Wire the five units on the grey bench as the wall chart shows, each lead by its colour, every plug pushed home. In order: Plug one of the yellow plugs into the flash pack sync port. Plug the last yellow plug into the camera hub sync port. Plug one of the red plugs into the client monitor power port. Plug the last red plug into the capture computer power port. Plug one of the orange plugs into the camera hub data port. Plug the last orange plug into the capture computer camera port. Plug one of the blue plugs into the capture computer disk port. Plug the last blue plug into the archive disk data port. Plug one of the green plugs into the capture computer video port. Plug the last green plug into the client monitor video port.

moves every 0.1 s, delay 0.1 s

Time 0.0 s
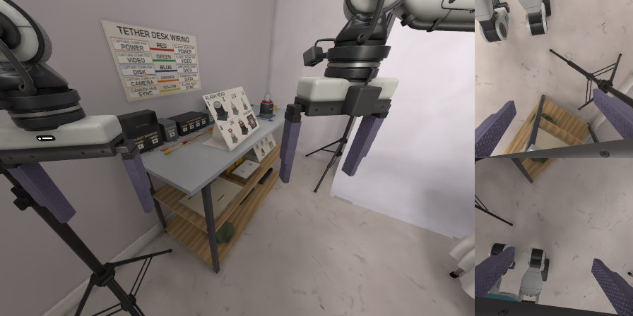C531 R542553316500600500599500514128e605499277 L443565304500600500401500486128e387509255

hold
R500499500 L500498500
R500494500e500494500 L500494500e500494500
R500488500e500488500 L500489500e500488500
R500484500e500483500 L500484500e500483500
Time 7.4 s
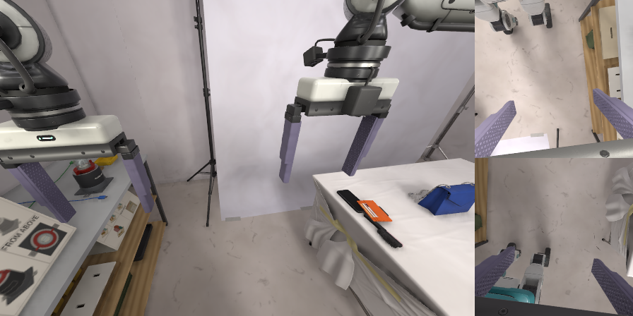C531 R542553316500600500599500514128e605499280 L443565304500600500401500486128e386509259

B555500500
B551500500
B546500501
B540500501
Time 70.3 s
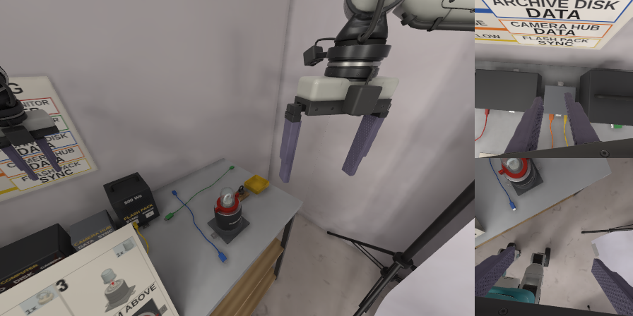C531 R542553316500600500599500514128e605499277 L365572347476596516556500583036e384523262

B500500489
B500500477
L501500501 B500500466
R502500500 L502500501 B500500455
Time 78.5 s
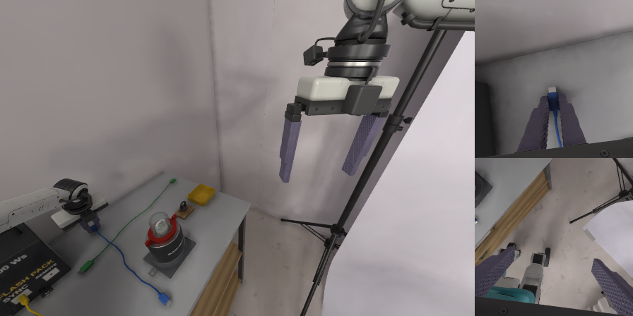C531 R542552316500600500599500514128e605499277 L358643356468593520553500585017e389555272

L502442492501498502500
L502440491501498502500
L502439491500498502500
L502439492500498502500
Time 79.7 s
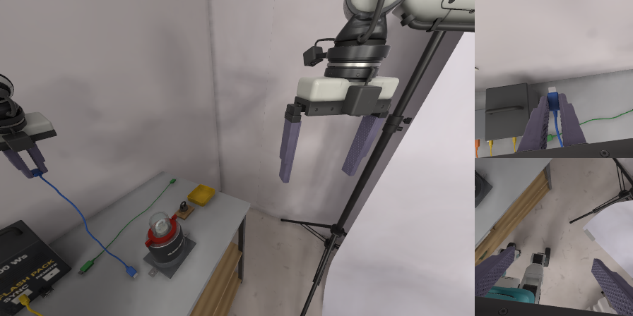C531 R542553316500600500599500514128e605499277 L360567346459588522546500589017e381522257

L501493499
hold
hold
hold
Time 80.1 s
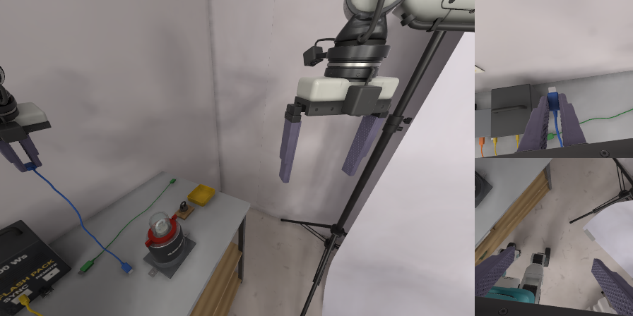C531 R542553316500600500599500514128e605499277 L360565345459588522546500589017e381521257

hold
hold
L491499483499500498500
L482497465498500496500
L476496453498500495500
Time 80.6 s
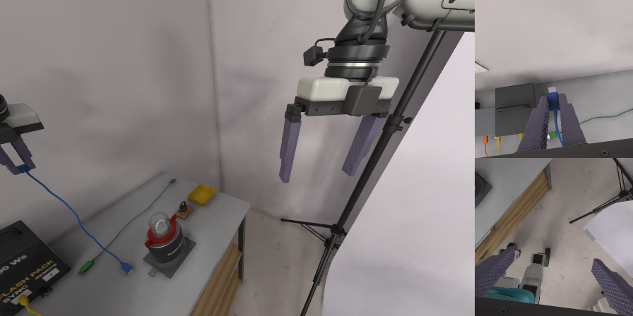C531 R542553316500600500599500514128e605499277 L356564338461590521546500589017e377522251

L474497447497500494500
L474502446496499494500
L475509447496499494500
L477519448497500495500
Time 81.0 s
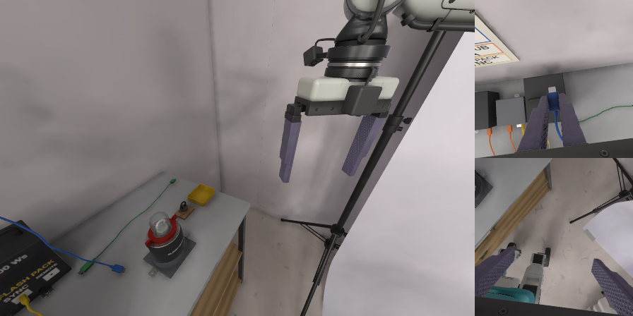C531 R542553316500600500599500514128e605499277 L345565315469593517546499589017e368528233

L480528450497500497500
L482534453498500497500
L483536455498500497500
L484537455498500497500
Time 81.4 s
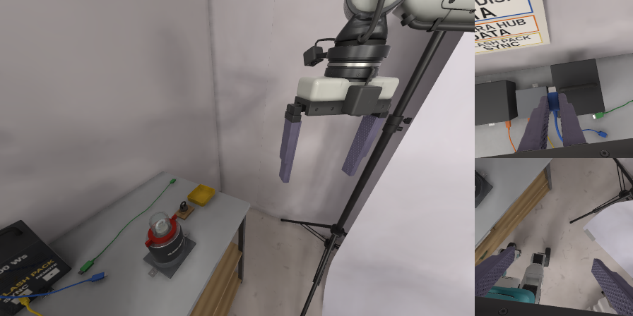C531 R542553316500600500599500514128e605499277 L336579294473595514546500589017e365542214

L485537455
L487539456500499501500e509536458
L491542457502499505500e514541456
L499546461506500512500e526547445
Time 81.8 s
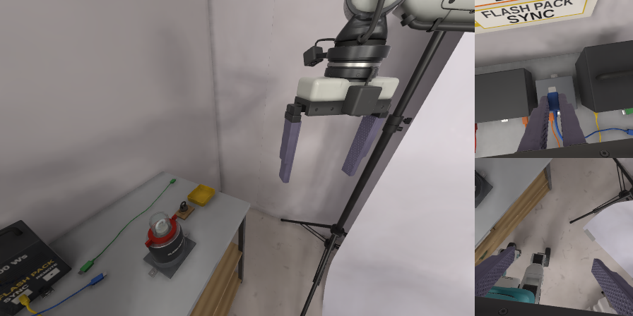C531 R542553316500600500599500514128e605499277 L330597275471595515546500589017e368557196

L507548462508500518500e539547436
L515545461509500517500e551540435
L518541457507500513500e556523439
L517534452503500505500e548491445
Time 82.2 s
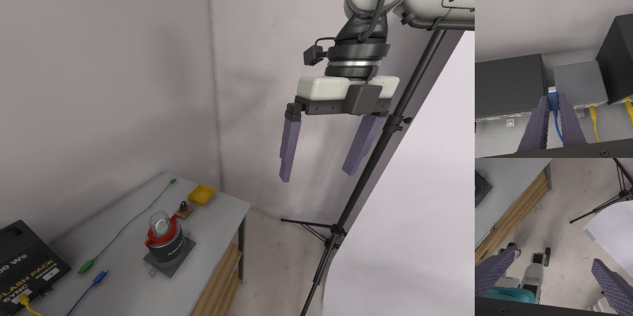C531 R542552316500600500599500514128e605499277 L335617257449582526546500589017e389574167

L515529447499500497500e535463455
L511526445496500492500e524445465
L505525449495500490500e510439482
L489526469494500488500e485455505
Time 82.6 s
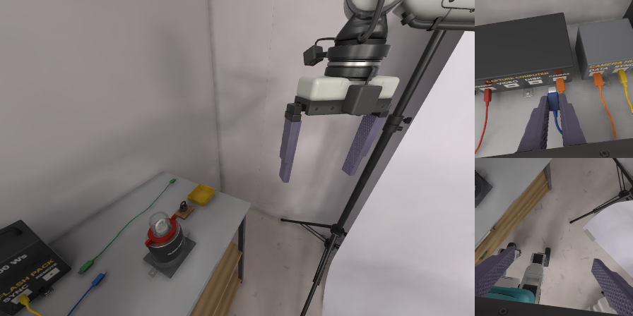C531 R542552316500600500599500514128e605499277 L340629233457587523546500589017e400553152

L476528491494500488500e466481524
L478529502496500492500e470499524
L488525503498500498500e484505514
L496514501e493506507
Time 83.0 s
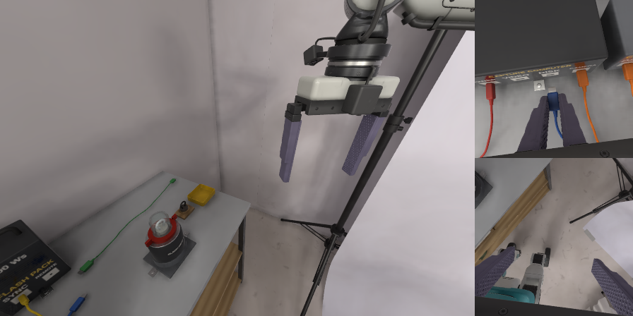C531 R542552315500600500599500514128e605499277 L332641232468593517546500589017e389549160

hold
hold
hold
L495500503
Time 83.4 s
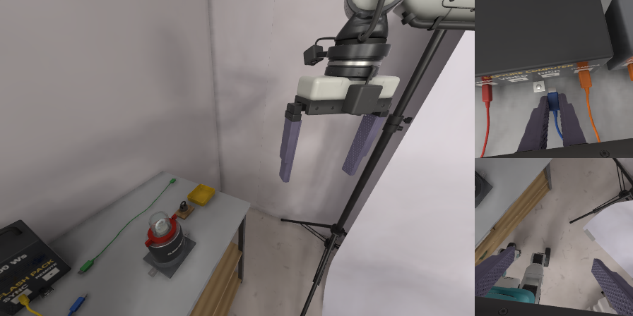C531 R542552316500600500599500514128e605499277 L331642232467593517546500589017e388549161

L491500506
L490501506
L492500504
L494500503
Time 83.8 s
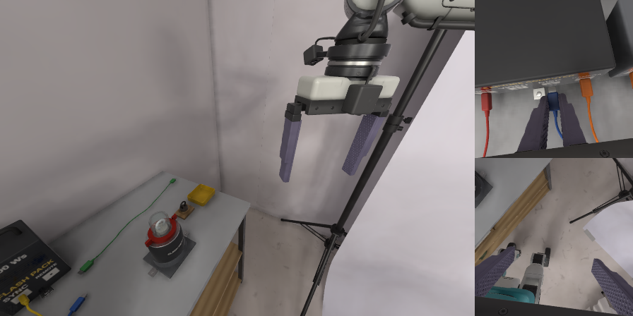C531 R542552316500600500599500514128e605499277 L327642234467593517546500589017e385550164

L494500503
L494500504
L492500505
L489500505
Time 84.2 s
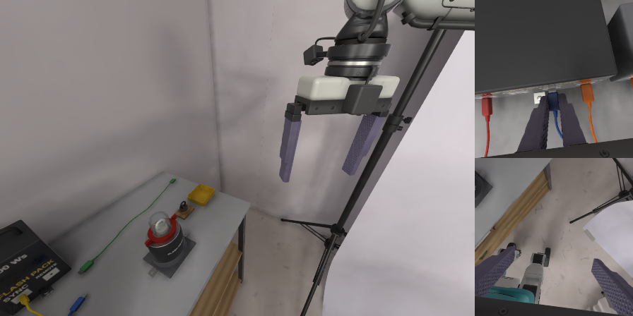C531 R542552316500600500599500514128e605499277 L325642235468593516546500589017e383550166

L488500506
hold
hold
L497500502
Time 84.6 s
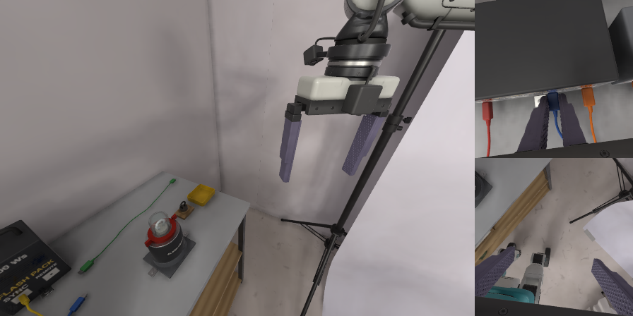C531 R542552316500600500599500514128e605499277 L324642236469594516546500589017e382550167

L501500500
L502500500
hold
hold
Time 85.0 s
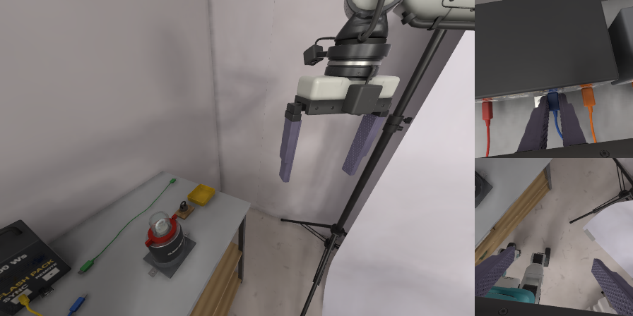C531 R542552316500600500599500514128e605499277 L325642235467593517546500589017e384549165

L502500500500500500515
hold
hold
hold
hold
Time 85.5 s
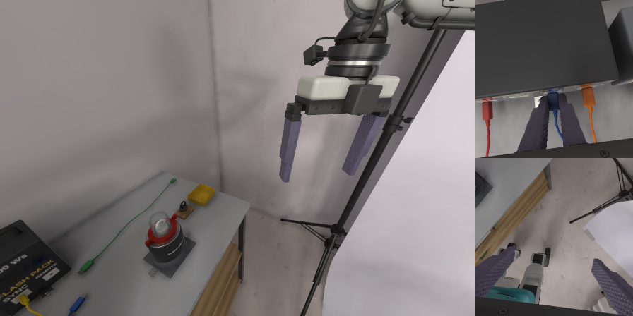C531 R542552316500600500599500514128e605499277 L325642235466593517546500589032e384549165

hold
L502493499
L506480496e510497489
L513471501500504500500e511495488
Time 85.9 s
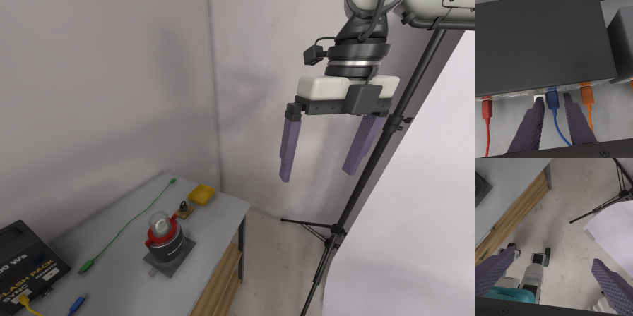C531 R542552316500600500599500514128e605499277 L326641235467593517546500589032e385549165

L519469513500511499500e506493494
L525478528499519498500e498494501
L531493541498526498500e488497512
L535504549498530498500e481500520
